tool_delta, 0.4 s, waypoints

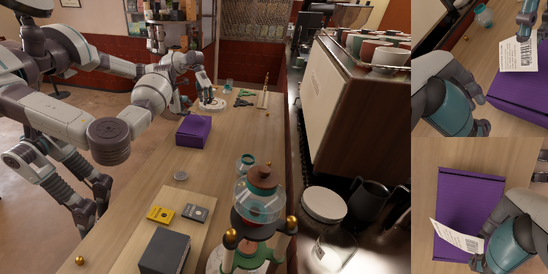R -82 520 1027, 52 52 68, -32 85 -41, 7, tips 21 39 153, 23 78 155, 9 54 92. L -3 539 1167, 1 100 1, -60 0 80, 25, tips 21 -35 153, 30 -81 154, 6 -80 154. Base. Camera 693, 1 57 82, 100 -1 0

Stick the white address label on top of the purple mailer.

R499524500500500500499i499500500m500500500 L500500500500500500501t500500500i500500501m500501500 B500500500
